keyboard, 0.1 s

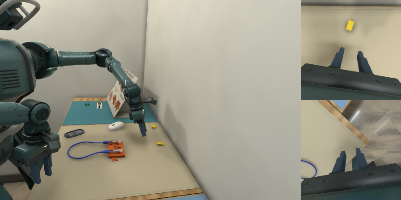R -301 417 492, 1 100 1, -39 1 -92, 28. L -2 432 854, 31 95 -2, -2 -1 -100, 37. Base. Camera 508, 2 30 95, 100 -7 0

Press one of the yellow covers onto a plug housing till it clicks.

L> d18 f5 w3 e2 l2
